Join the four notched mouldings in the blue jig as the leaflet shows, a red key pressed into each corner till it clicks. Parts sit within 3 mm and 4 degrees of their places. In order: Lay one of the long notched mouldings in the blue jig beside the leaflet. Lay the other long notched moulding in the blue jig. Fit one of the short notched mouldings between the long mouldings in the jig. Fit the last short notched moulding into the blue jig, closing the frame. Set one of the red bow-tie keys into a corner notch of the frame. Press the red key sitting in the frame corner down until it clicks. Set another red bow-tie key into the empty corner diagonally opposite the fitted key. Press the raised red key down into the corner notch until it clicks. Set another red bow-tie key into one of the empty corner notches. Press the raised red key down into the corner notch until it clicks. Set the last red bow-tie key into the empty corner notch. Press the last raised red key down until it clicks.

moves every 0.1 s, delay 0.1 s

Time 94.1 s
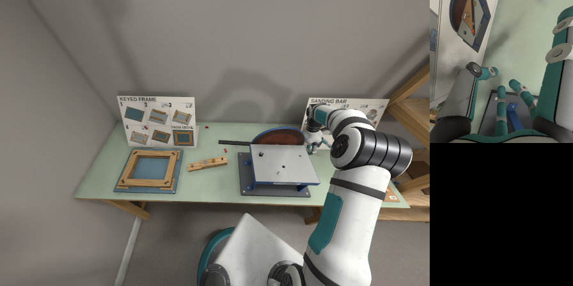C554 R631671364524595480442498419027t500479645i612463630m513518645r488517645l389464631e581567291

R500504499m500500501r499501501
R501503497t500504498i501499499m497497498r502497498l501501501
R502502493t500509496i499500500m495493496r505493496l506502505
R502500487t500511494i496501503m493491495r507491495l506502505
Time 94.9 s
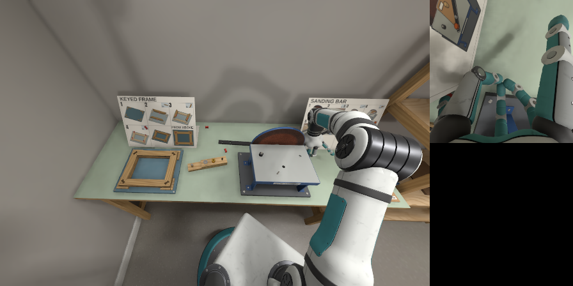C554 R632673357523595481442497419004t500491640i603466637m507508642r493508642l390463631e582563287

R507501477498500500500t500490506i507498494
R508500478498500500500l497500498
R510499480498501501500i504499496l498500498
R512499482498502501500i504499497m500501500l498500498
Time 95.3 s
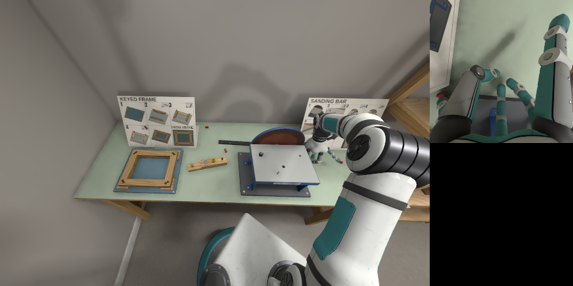C554 R635673349521596479441496419022t500481646i606465635m512515646r489515647l386463628e584559283

R515499484499502500500l500501500
R518499486500502499500l500500499
R518499487500502499500i504499497
R517499486500502500500i504499496l499499499
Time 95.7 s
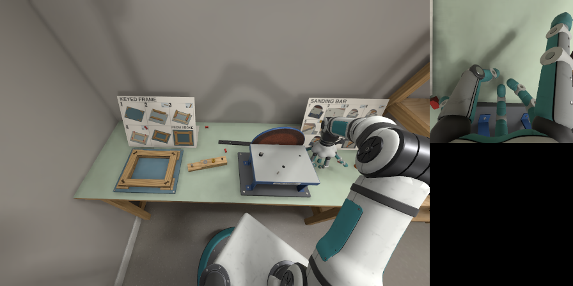C554 R642673342520595478439495421022t500481647i609465633m511515646r488516647l389464631e587559281

R515499484500502500500i504499496
R515498483500502499500
R515499484
R515499484501501499500
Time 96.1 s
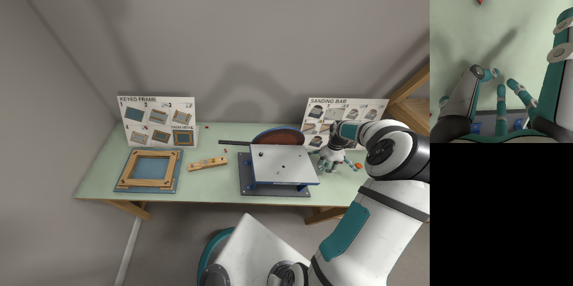C554 R648673336520595477436495423022t500481647i613464629m511515646r488516647l388463630e589558278

R514499484501501499500
R513499484501502499500
R511499486
R509498489500501499500
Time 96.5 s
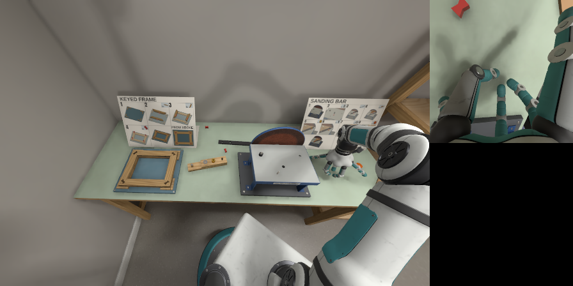C554 R654673330521595478435496424022t500481647i613464629m511515646r488516647l388463630e591556275

R505496494
R501493498
R500487499
R500484499
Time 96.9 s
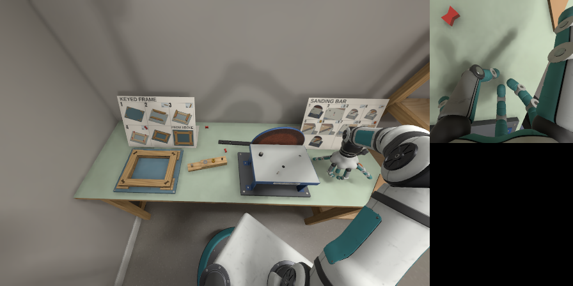C554 R656671328521595477434497425022t500481647i613464629m511515646r488516647l388463630e591555274

R500489499
hold
hold
R489500507500499501500
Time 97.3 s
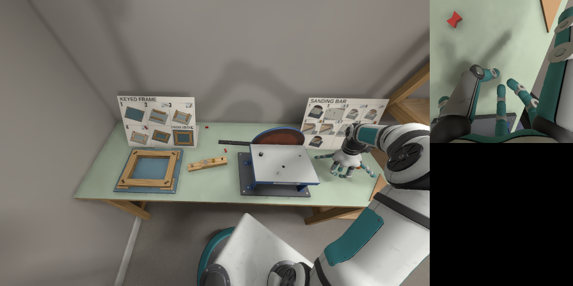C554 R656668328521595477434497425022t500481647i613464629m511515646r488516647l388463629e590554273

R478500516
R471501523499499501500
R470501525498498501500
R470501525498498502500
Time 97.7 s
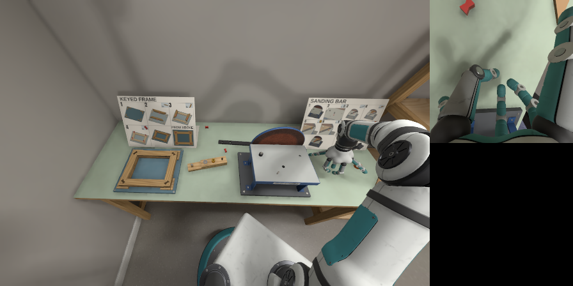C554 R647668336520595477436495424022t500481647i613464629m511515646r488516647l388463629e587555278

R473501523
R479501517500499501500
R486501511500499501500
R492500506
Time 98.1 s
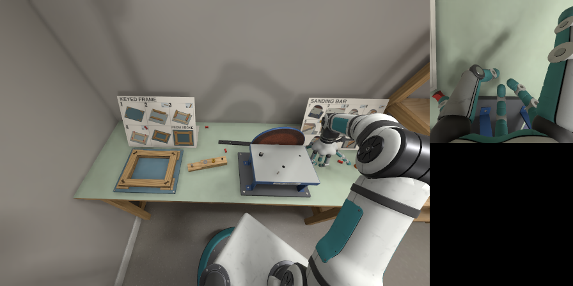C554 R636669345519595475438493422022t500481647i613464629m511515646r488516647l387463629e583558282

R496499502
R499499500
hold
hold
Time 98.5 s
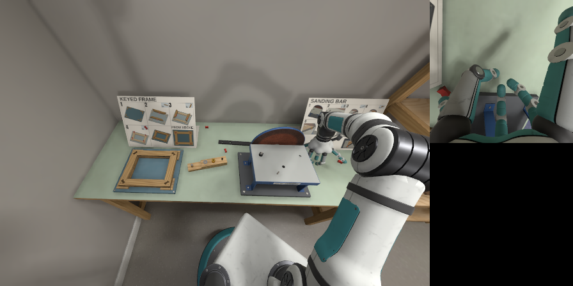C554 R635669346519595475438492422022t500481647i613464629m511515646r488516647l387463629e583558283

R500500502
R500501504
R499503505
R499504503
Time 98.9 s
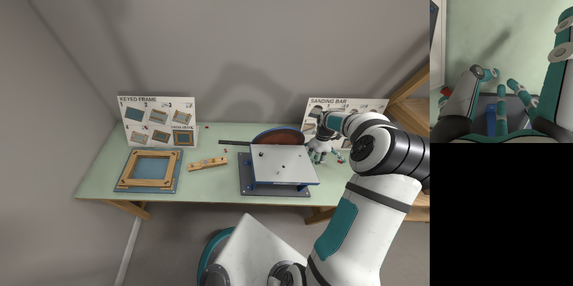C554 R635670348519595475437492422022t500481647i613464629m511515646r488516647l387463629e583560284

R500505502
R500505500
R500504499
R500503499
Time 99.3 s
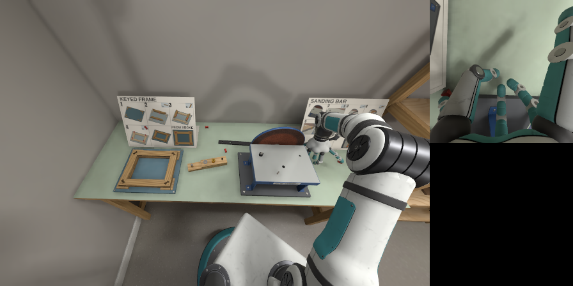C554 R634673349519595475437492422022t500481647i613464629m511515646r488516647l387463629e584561285

R501502498
R502502496
R504501493l501500501
R506500492l501501501
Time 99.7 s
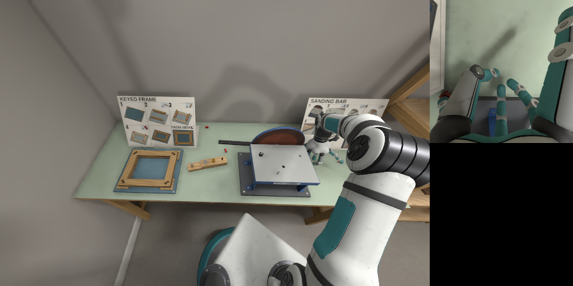C554 R635674348519595476438493422022t500481647i613464629m511515646r488516647l386463628e584561285

R508500490l501501501
R510500488l502501501
R511499488l503500502
R511498490l498499498
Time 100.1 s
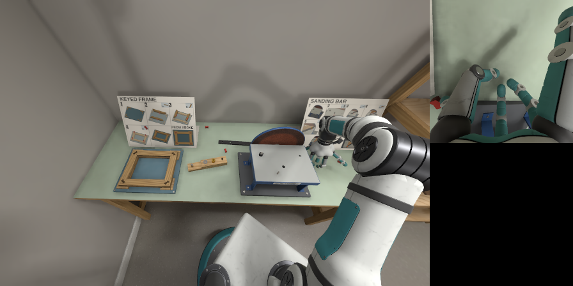C554 R639674344519595476438492422022t500481647i613464629m511515646r488516647l391465633e586560283

R511499490l498499498
R512499490
R512499490l496499496
R512499489l496499496
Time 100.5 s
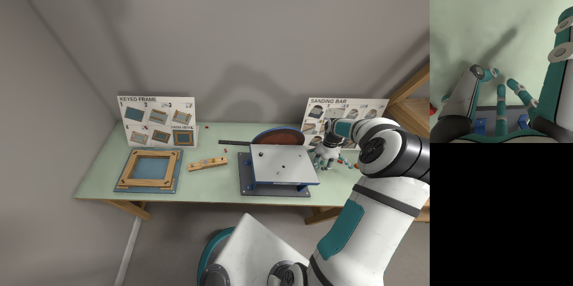C554 R644674340519595476437492422022t500481647i613464629m511515646r488516647l391465633e588559281

R512499489
R511499489l497499498
R511499489
R511499489l497499497
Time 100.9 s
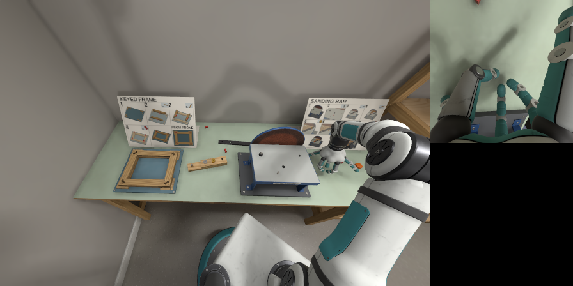C554 R649674336519595476437492422022t500481647i613464629m511515646r488516647l389464631e590559279

R511499489l498499498
R511499489
R511499489
R510499490
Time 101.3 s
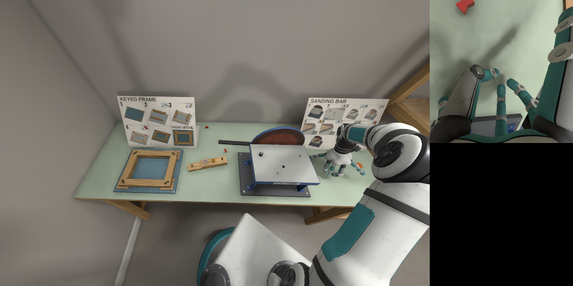C554 R653674332519595475437492422022t500481647i613464629m511515646r488516647l387463629e592558277

R509499492
R507498493
R504497496
R502495497
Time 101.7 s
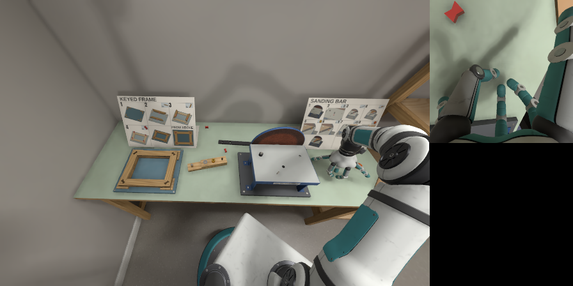C554 R656674329519595476438492422022t500481647i613464629m511515646r488516647l387463629e593558276

R501492497
R502491495
R505493491
R508495488
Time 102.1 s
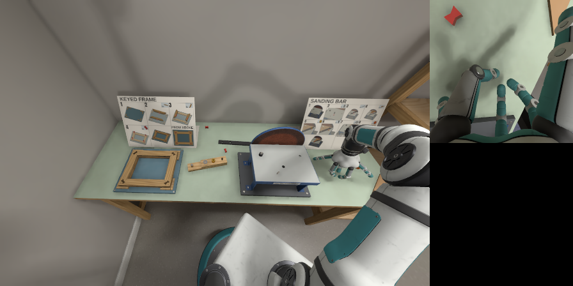C554 R658671327519595476438492422022t500481647i613464629m511515646r488516647l387463629e593556274

R508498489
R505500492
R502501494
R501500496
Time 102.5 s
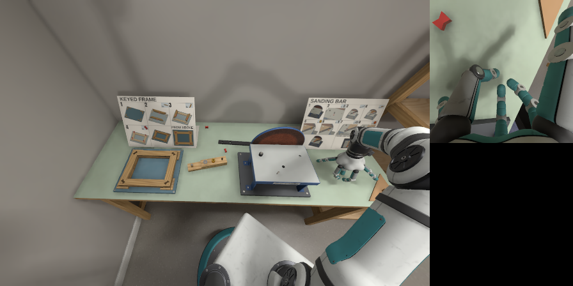C554 R660671324519595476438492422022t500481647i613464629m511515646r488516647l387463629e593556273

hold
hold
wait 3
R491499508
R481498518
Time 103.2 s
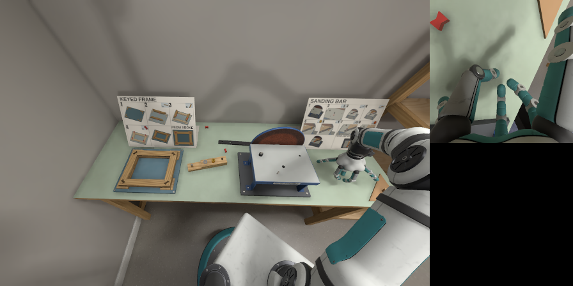C554 R659671325519595476437492422022t500481647i613464629m511515646r488516647l387463629e593556274

R474498525
R471498527
R470498528
R471498527
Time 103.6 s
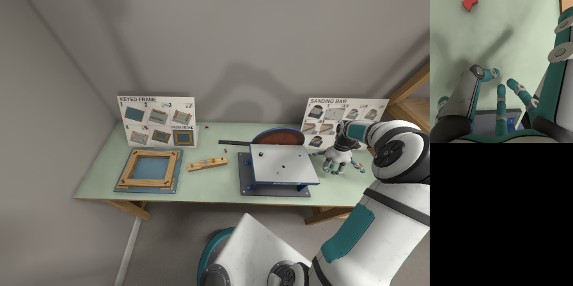C554 R647670337519595475437492422022t500481647i613464629m511515646r488516647l387463629e588557279

R472499525
R475500523
R481502516
R488503509
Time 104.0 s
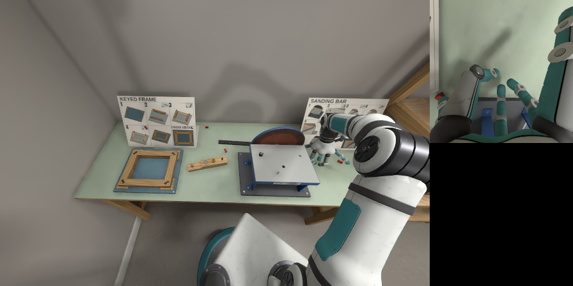C554 R637670347519595475438492422022t500481647i613464629m511515646r488516647l387463629e584559283

R494503505
R497501502
R499500500
R499499500
